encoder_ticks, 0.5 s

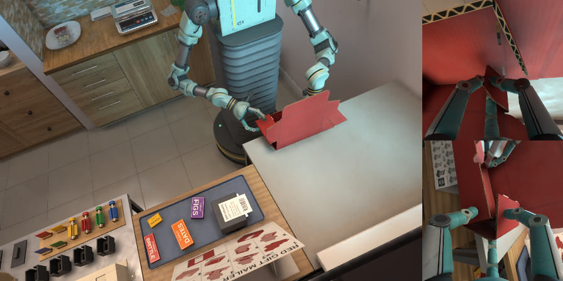R joints -3 33 -31 116 37 -29 65, 442 -96 846, 72 61 -35, 69 -55 46, 55, tips 0 -38 146, 27 15 145, -33 18 146. L joints 35 22 -44 99 68 -110 12, 526 121 819, 31 -12 -94, -32 92 -22, 0, tips 0 4 143, 4 -8 146, -6 -7 146. Torso joints 425. Base. Camera 1108 -426 1802, -57 6 -82, 32 93 -16
2011,2425,1698,3371,2464,1720,2783,55,0,-38,146,27,15,145,-33,18,146,2445,2302,1542,3175,2823,793,2187,0,0,4,143,4,-8,146,-6,-7,146,425,0,0,2048

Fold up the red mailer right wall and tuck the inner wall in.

2089,2467,1637,3379,2534,1637,2761,52,0,-36,146,26,15,145,-28,16,146,2437,2298,1538,3150,2811,813,2167,33,0,-17,129,-25,15,117,24,14,118,424,0,0,2048
